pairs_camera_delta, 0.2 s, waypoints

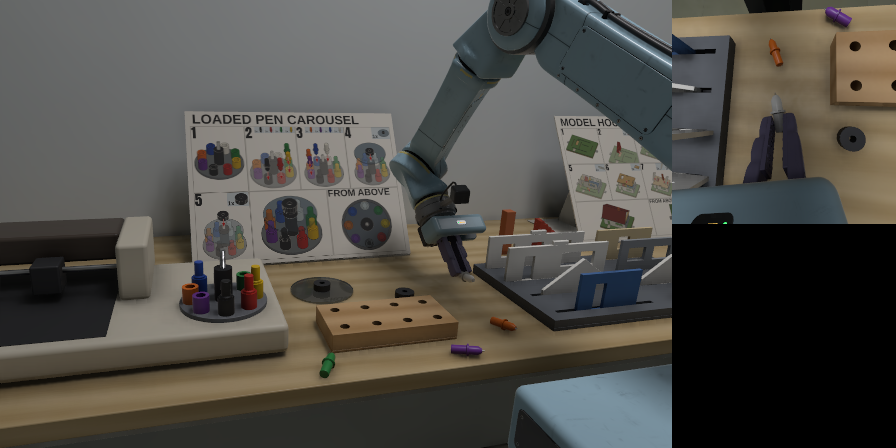R 194 70 845, 26 88 -40, -89 5 -46, 10. Camera 358, 4 -96 -29

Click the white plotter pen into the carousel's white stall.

position x=-42 y=-32 z=-23 rotation rx=+5.2 ry=-5.2 rz=+9.4 grip=-10
